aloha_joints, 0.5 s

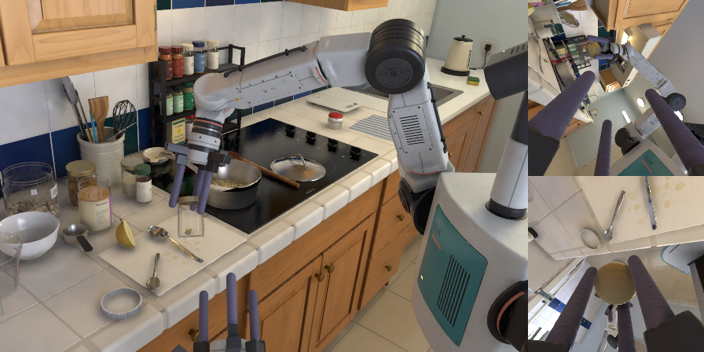R joints 157 -14 -26 102 80 -83 -1, 616 -231 1083, 21 44 -87, -26 -84 -48, 55. L joints 87 50 66 107 68 -70 -39, 539 1 1041, 0 -88 47, 0 47 88, 87. Torso joints 662. Camera 598 690 1618, -13 -89 -44, -99 11 8
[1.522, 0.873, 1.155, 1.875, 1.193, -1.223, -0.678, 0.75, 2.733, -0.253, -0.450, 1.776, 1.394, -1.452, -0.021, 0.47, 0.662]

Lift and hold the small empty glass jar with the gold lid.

[1.522, 0.871, 1.155, 1.873, 1.193, -1.223, -0.676, 0.75, 2.917, -0.230, -0.252, 2.039, 1.594, -1.432, 0.112, 0.39, 0.662]
